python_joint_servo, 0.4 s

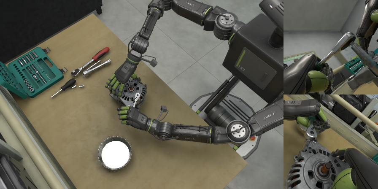R joints 80 79 -84 109 70 -46 33, 505 -356 850, 11 11 -99, 99 9 12, 96, tips 22 -31 115, 28 106 123, -2 110 124, -24 113 116, -39 123 84. L joints 70 -12 -93 38 65 29 7, 626 -268 883, 53 -75 -40, -17 37 -91, 0, tips 24 -67 106, 21 -45 62, 6 -40 64, -10 -36 57, -18 -34 49. Torso joints 298. Camera 855 181 1968, -30 -37 -88, -76 65 -1
right.servo_j([1.397, 1.387, -1.460, 1.904, 1.220, -0.795, 0.578])
right.gripper.move(0.096)
right.move_thumb(0.022, -0.031, 0.115)
right.move_index(0.028, 0.106, 0.123)
right.move_middle(-0.002, 0.110, 0.124)
right.move_ring(-0.024, 0.113, 0.116)
right.move_little(-0.039, 0.123, 0.084)
left.servo_j([1.214, -0.202, -1.619, 0.663, 1.140, 0.498, 0.121])
left.gripper.move(0.000)
left.move_thumb(0.024, -0.067, 0.106)
left.move_index(0.021, -0.045, 0.062)
left.move_middle(0.006, -0.040, 0.064)
left.move_ring(-0.010, -0.036, 0.057)
left.move_little(-0.018, -0.034, 0.049)
torso.move(0.298)

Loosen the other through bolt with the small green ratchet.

right.servo_j([1.390, 1.389, -1.465, 1.900, 1.224, -0.788, 0.574])
right.move_thumb(0.017, -0.010, 0.123)
right.move_index(0.031, 0.091, 0.127)
right.move_middle(0.000, 0.097, 0.125)
right.move_ring(-0.026, 0.100, 0.120)
left.servo_j([1.211, -0.233, -1.654, 0.593, 1.105, 0.579, 0.185])
left.move_thumb(0.026, -0.084, 0.090)
left.move_index(0.020, -0.040, 0.061)
left.move_ring(-0.011, -0.039, 0.054)
left.move_little(-0.016, -0.036, 0.049)
